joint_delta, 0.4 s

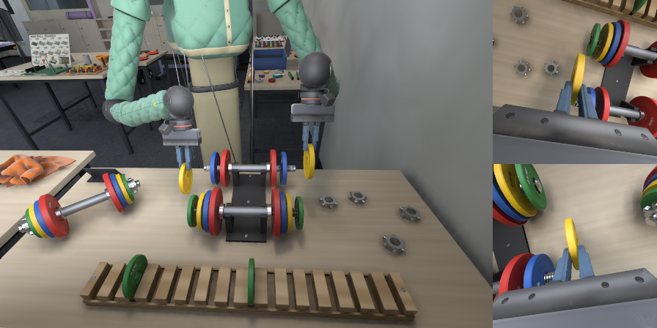R joints 2 27 -27 124 9 -99 53, 579 -209 921, 33 -11 -94, -32 -95 0, 13. L joints 21 27 -30 115 29 -97 20, 714 157 1005, 33 -11 -94, -32 -95 0, 13. Torso joints 911. Base. Camera 1212 -159 1365, -78 19 -59, 26 96 -3

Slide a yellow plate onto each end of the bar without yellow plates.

R468481463536450484526487 L407544509541482560503487
